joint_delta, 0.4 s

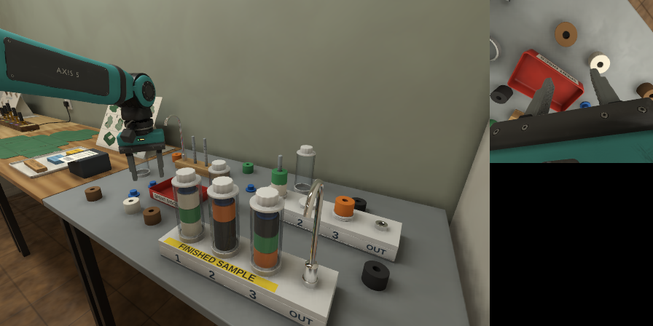R joints -11 -12 116 -1 76 -33, 516 86 119, 0 -1 -100, -69 72 -1, 58. Camera 83 -430 396, 83 41 -37, 44 -90 -1

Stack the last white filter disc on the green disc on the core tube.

R424498564505434675500
